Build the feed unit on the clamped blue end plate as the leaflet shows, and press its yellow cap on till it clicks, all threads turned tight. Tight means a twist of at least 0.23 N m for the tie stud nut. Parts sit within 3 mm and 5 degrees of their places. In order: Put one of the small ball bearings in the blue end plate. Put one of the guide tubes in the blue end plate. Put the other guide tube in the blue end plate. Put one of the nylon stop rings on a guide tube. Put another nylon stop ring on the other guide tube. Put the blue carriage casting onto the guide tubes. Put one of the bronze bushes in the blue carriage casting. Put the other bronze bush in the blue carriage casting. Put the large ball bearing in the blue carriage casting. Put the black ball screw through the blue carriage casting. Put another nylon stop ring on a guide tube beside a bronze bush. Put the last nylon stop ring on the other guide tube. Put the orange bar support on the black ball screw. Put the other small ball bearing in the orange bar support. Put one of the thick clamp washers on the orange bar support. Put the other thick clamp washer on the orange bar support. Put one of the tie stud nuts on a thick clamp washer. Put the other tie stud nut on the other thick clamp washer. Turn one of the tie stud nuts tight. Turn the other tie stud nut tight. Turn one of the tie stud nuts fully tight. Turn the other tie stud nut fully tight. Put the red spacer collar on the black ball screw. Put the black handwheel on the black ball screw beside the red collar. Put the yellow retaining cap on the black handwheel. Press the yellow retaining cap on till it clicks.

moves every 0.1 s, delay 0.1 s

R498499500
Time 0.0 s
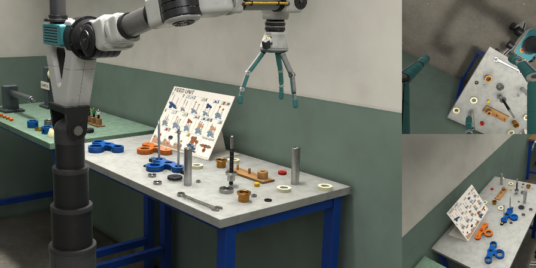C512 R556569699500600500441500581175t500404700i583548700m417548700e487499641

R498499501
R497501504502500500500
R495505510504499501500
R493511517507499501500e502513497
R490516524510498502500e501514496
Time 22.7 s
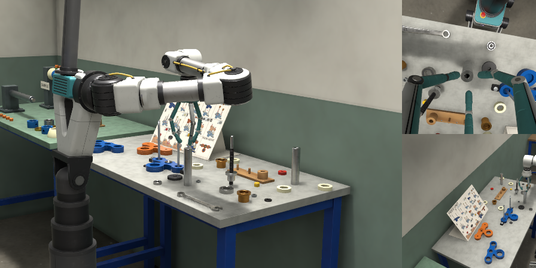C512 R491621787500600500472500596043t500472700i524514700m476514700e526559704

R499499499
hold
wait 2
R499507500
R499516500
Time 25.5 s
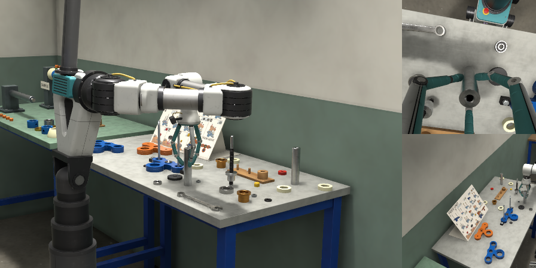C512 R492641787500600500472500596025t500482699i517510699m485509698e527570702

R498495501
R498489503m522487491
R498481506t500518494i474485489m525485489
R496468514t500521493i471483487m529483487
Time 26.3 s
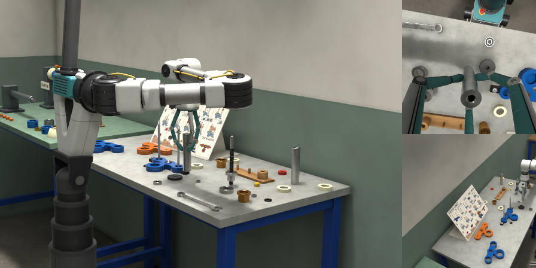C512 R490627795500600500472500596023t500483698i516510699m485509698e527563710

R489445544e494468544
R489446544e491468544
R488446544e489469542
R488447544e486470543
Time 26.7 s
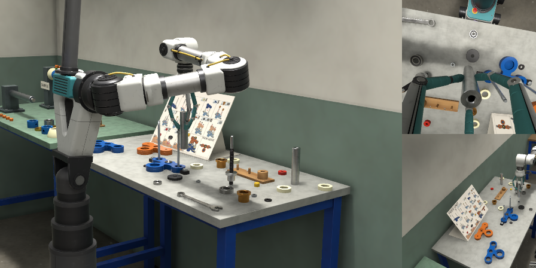C512 R487611807500600500472500596023t500483697i516510699m485509698e525553726

R488448544e482464540
R488455545e479461536
R489464544501499499500e479468535
R490480537e484483529
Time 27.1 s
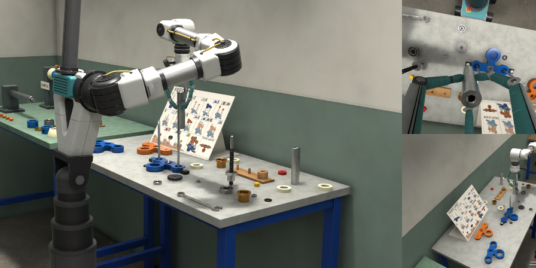C512 R483594824499600499472500596023t500483697i516510699m485509698e519541741

R493493527e490495522
R496499515e495499512
hold
hold
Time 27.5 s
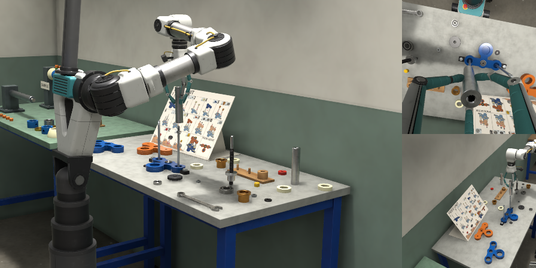C512 R481591833500600500471500596023t500483697i516510699m485509698e515536749

hold
Rt500522492i467482485m532481484
hold
R497500501
R496506503
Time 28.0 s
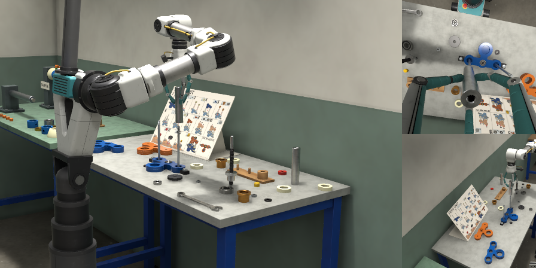C512 R481592833500600500471500596023t500483698i516510699m485509698e515536749

R496512503
R497516502
R498521500
R499529498
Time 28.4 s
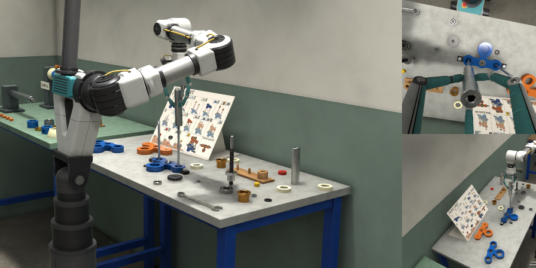C512 R481595834500600500471500596023t500483698i516510699m485509698e515538750

R499538498
R499545499e508525498
R499549499e507525499
R498551500e506527501
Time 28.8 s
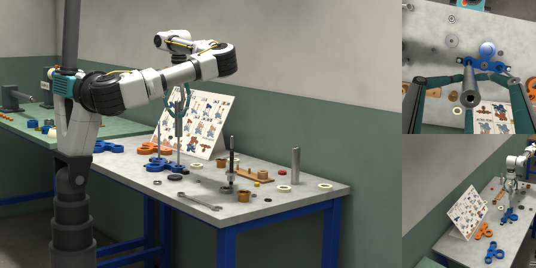C512 R481606834500600500471500596023t500483698i516510699m485509698e517545750

R498551500e506528500
R498549500e505528501
R498543500500500500500e504525500
R498532500e503520500
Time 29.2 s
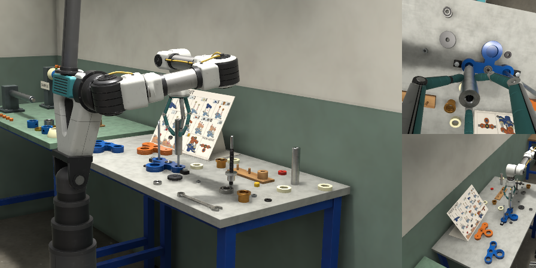C512 R481626834500600500471500596023t500482698i516510699m485508698e519554750

R498523500e502513499
R498516500
R498510500
hold
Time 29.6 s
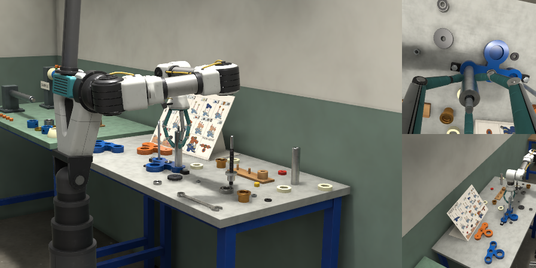C512 R481636834500600500471500596023t500482698i516510699m485508698e520559750

hold
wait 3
R498499500t500517495i476487490m526486489
Rt500506498i492495497m509495497
Rt500499500i501500500m499500500
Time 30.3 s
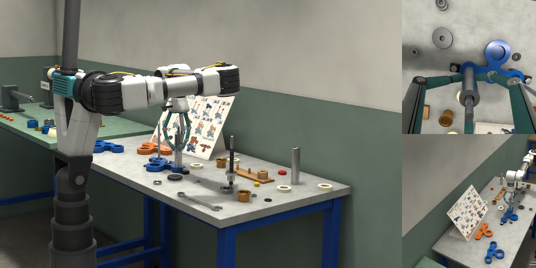C512 R481638834500600500471500596023t500482698i516510699m485508698e520560751

R498496500i501501500m499501500
R499487500t500499500i501501500m499501500
R499476500t500499500i502501500m499501500
R499460500t500498500i502501500m498501500
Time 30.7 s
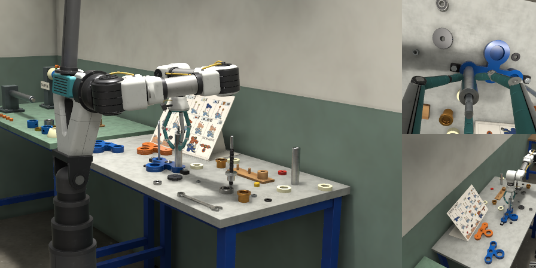C512 R481637833500600500471500596028t500480698i518511699m482510699e520560751

R499448500
R499442500t500498500i502501500m498502500
R498445500i502501500m498502500e495471498
R498457500t500498501i502501500m498502500
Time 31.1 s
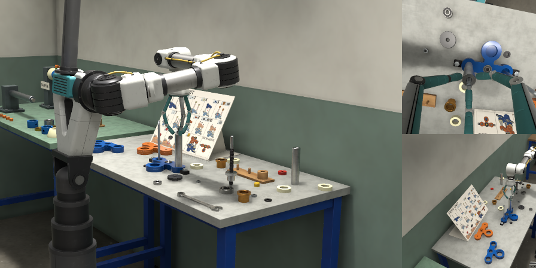C512 R481620833500600500471500596033t500477698i520512699m480511699e519552750

R499469501t500498501
R499482500t500498501m499501501
Ri501500500
hold
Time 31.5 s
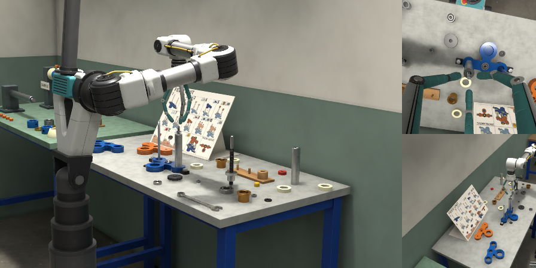C512 R481610834500600500471500596037t500475699i522513699m478513699e518546750

hold
hold
B504498500
B515493500
B529487500
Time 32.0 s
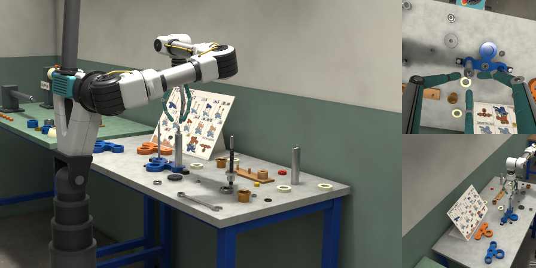C512 R481609834500600500471500596038t500475699i522513699m478513700e518545750

B538483500
B535483500
B523489500
hold
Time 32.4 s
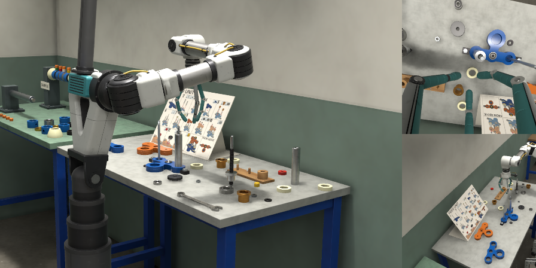C512 R496610837500600500471500596038t500475699i522513699m478513700e532546753

hold
hold
hold
hold
